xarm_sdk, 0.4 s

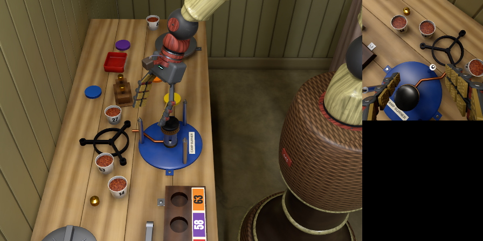R 609 -134 151, 39 18 -90, 47 -88 3, 88. Camera 749 710 1030, -18 -66 -73, -97 26 0
arm.set_servo_cartesian([609.3, -133.9, 151.2, 178.1, -25.2, 28.8])
arm.set_gripper_position(569)

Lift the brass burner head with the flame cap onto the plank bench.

arm.set_servo_cartesian([554.7, -119.8, 128.9, 180.3, -33.8, 22.4])
